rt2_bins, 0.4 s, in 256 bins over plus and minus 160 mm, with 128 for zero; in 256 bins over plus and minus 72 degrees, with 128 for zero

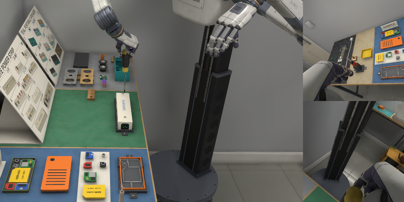R 409 -53 238, -10 -23 -97, -94 34 2, 15, tips 15 26 124, 15 67 125, 6 45 63, -10 43 56, -22 41 51. L 428 455 466, 0 0 -100, -100 0 0, 96, tips 15 12 123, 21 -106 124, 4 -106 125, -13 -107 122, -28 -104 102. Base. Camera 1273 1106 846, -58 -65 -49, -78 62 10

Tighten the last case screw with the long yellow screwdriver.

0 127 121 125 128 128 128 253 128 128 128 128 128 128 128 128 128 128 128 128 128 128 128 128 128 128 128 128 128 0 128 128 128 128 128 128 128 128 128 128 128 128 128 128 128 128 128 128
